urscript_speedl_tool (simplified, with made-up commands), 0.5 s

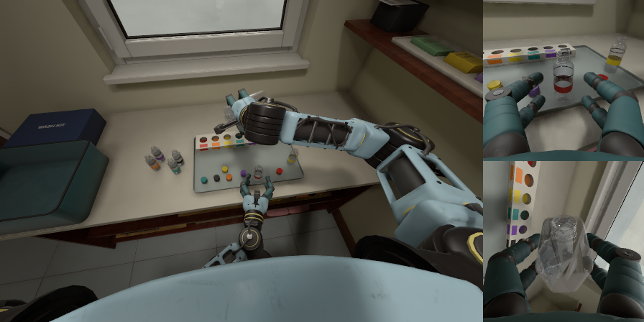R -6 327 401, -22 54 81, -36 -82 45, 50, tips 19 -33 131, 19 33 131, -19 33 131, -19 -33 131. L 61 548 275, 15 19 97, 99 0 -15, 52, tips 19 34 131, 19 -34 131, -19 -34 131, -19 34 131. Base. Head -8 56. Camera 603, 0 83 56, 100 0 0

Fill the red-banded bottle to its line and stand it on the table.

right: speedl(in_tool([0.000, 0.000, 0.000, 0.00, 0.00, 0.00]), a=5)
right: rq_move(175)
right: set_thumb([0.000, 0.000, 0.000])
right: set_index([0.000, 0.000, 0.000])
right: set_middle([0.000, 0.000, 0.000])
right: set_ring([0.000, 0.000, 0.000])
left: speedl(in_tool([0.000, 0.000, 0.000, 0.00, 0.00, 0.00]), a=5)
left: rq_move(137)
left: set_thumb([0.000, 0.000, 0.000])
left: set_index([0.000, 0.000, 0.000])
left: set_middle([0.000, 0.000, 0.000])
left: set_ring([0.000, 0.000, 0.000])
set_base([0.000, 0.000, 0.000])
set_head([0.00, 0.00])
